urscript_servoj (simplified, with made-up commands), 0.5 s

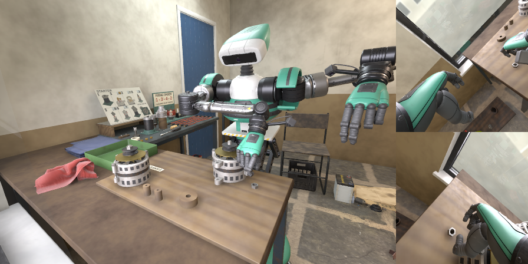R joints 91 -5 -94 90 46 -92 97, 440 176 64, -1 -1 -100, 100 -2 -1, 21, tips 17 22 106, 17 72 108, 6 44 74, -10 40 66, -22 39 60. L joints 75 113 -55 122 104 -58 0, 400 419 220, 1 0 -100, -98 22 -1, 68, tips 15 -5 124, 24 -88 125, 6 -88 125, -10 -40 66, -21 -39 59. Torso joints 225. Base. Camera 1018 361 371, -79 -56 -25, -57 82 -5
right: servoj([1.5862, -0.0934, -1.6356, 1.5633, 0.8058, -1.6028, 1.6897])
right: rq_move(200)
right: set_thumb([0.017, 0.022, 0.106])
right: set_index([0.017, 0.072, 0.108])
right: set_middle([0.006, 0.044, 0.074])
right: set_ring([-0.010, 0.040, 0.066])
right: set_little([-0.022, 0.039, 0.060])
left: servoj([1.3013, 1.9717, -0.9598, 2.1325, 1.8189, -1.0179, 0.0025])
left: rq_move(75)
left: set_thumb([0.015, -0.005, 0.124])
left: set_index([0.024, -0.088, 0.125])
left: set_middle([0.006, -0.088, 0.125])
left: set_ring([-0.010, -0.040, 0.066])
left: set_little([-0.021, -0.039, 0.059])
set_torso([0.225])
set_base([0.000, 0.000, 0.0000])

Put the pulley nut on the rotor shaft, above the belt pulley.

right: servoj([1.5485, -0.0958, -1.6350, 1.5577, 0.7615, -1.6093, 1.6946])
right: rq_move(199)
right: set_index([0.018, 0.072, 0.108])
right: set_little([-0.021, 0.039, 0.059])
left: servoj([1.3005, 1.9709, -0.9608, 2.1323, 1.8184, -1.0170, 0.0023])
left: set_index([0.023, -0.088, 0.125])
left: set_little([-0.021, -0.040, 0.059])
set_base([0.000, 0.000, -0.0002])
